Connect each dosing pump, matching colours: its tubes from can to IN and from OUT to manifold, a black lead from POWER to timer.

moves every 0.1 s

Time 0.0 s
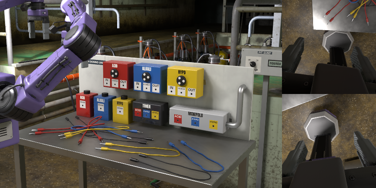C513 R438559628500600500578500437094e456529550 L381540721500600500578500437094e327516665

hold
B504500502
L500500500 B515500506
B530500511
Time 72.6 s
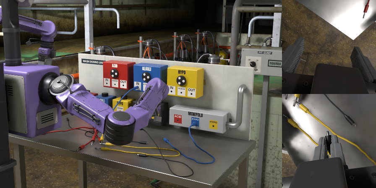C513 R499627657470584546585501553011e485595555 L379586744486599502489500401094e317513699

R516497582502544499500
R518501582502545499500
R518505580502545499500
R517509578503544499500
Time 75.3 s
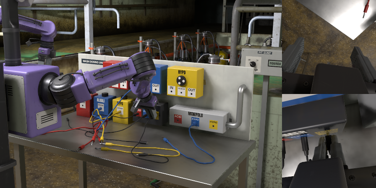C513 R516635722530582549585500448011e501557618 L379586744486599501489500401094e317513699

hold
hold
R503500505500500500500
R505500509
R507500512
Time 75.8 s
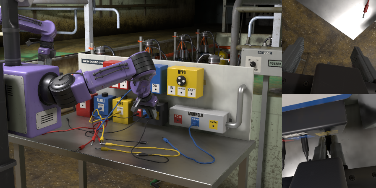C513 R516635723529582548585500448011e501557619 L379586743486599502489500401094e317513699

R508500513
hold
R507500510
hold
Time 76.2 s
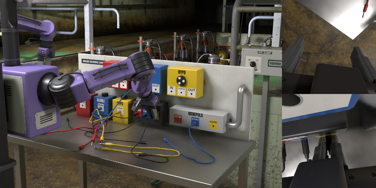C513 R517635723529583547585500448011e500557621 L379585743486599502489500401094e318513699

hold
R507500511 L501502503
R507500510 L502502503
hold
R506500509
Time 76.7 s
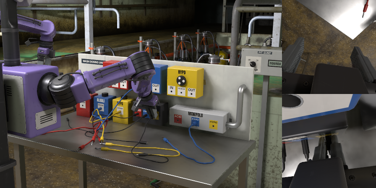C513 R517635723529583547585500448011e500557621 L379585743486599502489500401094e317513699

R503500503e502502495
R499500498e503502490
R498500497
hold
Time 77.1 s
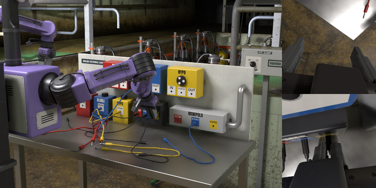C513 R517636723530582549585500448011e501557619 L379586744486599501489500401094e317514699

hold
R498499497
L500500500500501500500
hold
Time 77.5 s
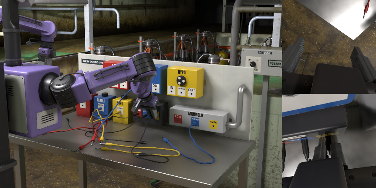C513 R517636723530582549585500448011e501557619 L379586744486599501489500401094e317514699

hold
R499499499500500500500 L499499498
hold
hold
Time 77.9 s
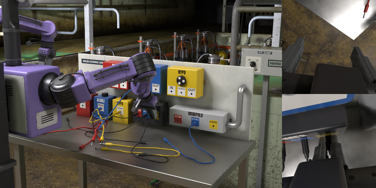C513 R517636723530582549585500448011e501557619 L379586744486599501488500401094e318514700

hold
R500500500
hold
hold
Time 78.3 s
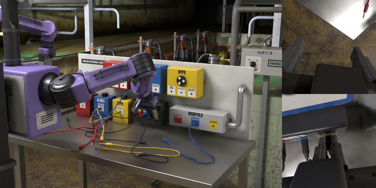C513 R517636723530582549585500448011e501557619 L379586744486599502488500401094e318514700

hold
R500500499500500500519 L501501499500500500460
R499499498 L505504495500503499460
R499499497 L512509489500508498460
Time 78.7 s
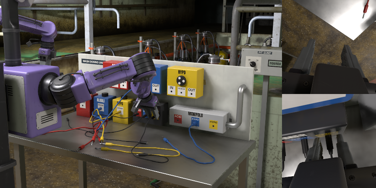C513 R516636723530582549585500448030e501557619 L380587743487599502486500401053e318514700

R499499498499500500500 L526517479499517495474
R499499498 L538525471498524494500
R498495496 L547530464497529492500
R495489491 L552533461496531492500
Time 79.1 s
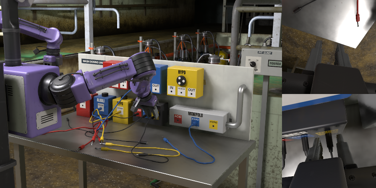C513 R516634722530582549585500448030e501557618 L394595733494600502459499409028e321515703

R492478482500498501500 L553534459496532492500e526514524
R488469471498494501540 L553534458495533492500
R487462458496486502540 L553534457494533492500
R488459447493479503540e504511435 L553533457493533493500
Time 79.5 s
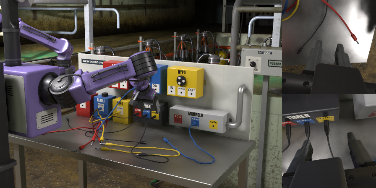C513 R512623711524584549590500457084e502554606 L412608718503600496426499432028e332521711

R490458439490472504524 L553534457493533494500
R491458434488467504500 L553534457492533494500
R491458432487464503500 L552534457492533495500
R491458430487464501500 L551534458491533496500
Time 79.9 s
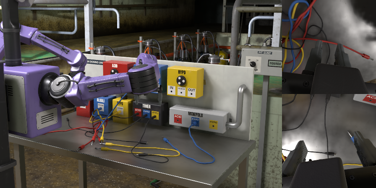C513 R509608688503590543600500494094e502563583 L431620703504599485406499467028e349531718

R492457430487464500500 L549533459491532497500
R493457429487464499500 L546531461492530498500
R495458431487465497500 L536524469494523498500e542539497
R496461435488467496500 L525517478496516498500
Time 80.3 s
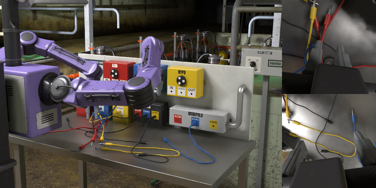C513 R507594663490596528593499536094e499572572 L446630690499597476400499501028e368545718

R497468448490474496500 L513509489497509499500
R497477464493482497500
R499488481495490498500
R500496492
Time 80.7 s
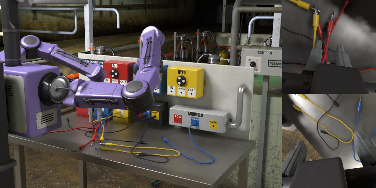C513 R506586651489598518583499555094e498575570 L448631688498596474400499506028e372550717

hold
L500500500
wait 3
R499499500
hold
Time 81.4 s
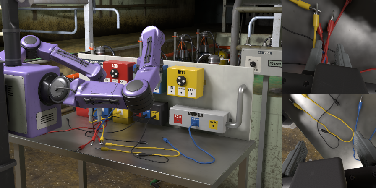C513 R506586651488598517583500555094e498574570 L448631688498596474400500506028e372550717

hold
hold
L500506496
L499514490500501500500
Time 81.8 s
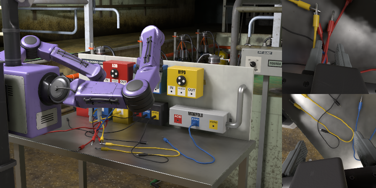C513 R506586651489598517583500556094e498574570 L448632687498596474400500506028e372550717

L498527482499502500500
L498535477499503500500
L498536479499503500500
L499531484
